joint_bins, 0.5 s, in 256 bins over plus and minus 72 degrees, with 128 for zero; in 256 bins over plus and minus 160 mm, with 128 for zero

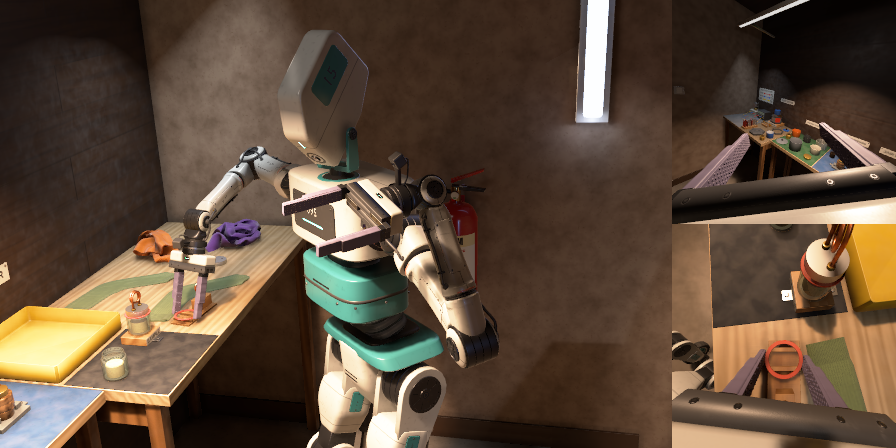R joints 61 96 -81 126 -101 52 3, 370 -373 22, 30 17 -94, 49 -87 0, 67. L joints 13 60 65 143 -100 89 41, 369 397 478, 100 -6 -7, -3 -96 29, 128. Torso joints 388. Base. Camera 954 1556 921, -46 -83 -32, -86 50 -6

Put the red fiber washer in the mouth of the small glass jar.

141 106 139 138 114 162 169 127 128 128 128 128 128 128 128 255 128 128 128 128
